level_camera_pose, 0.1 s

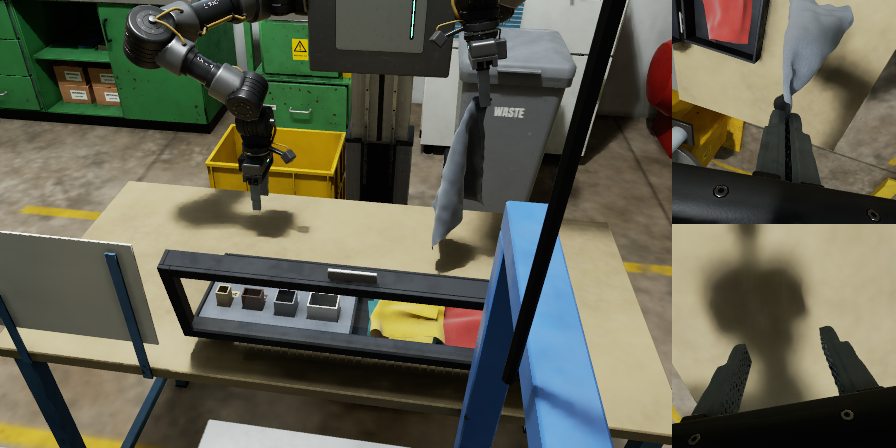R -190 790 1176, -1 100 -5, -16 -5 -99, 61. L 297 476 1058, 16 97 -20, 14 18 97, 2. Base. Camera 884, 0 60 80, 100 0 0
R453697544499600495484495401061 L574619515516597480514518597002 B500500500

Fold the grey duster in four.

L567619516516597480516517597000
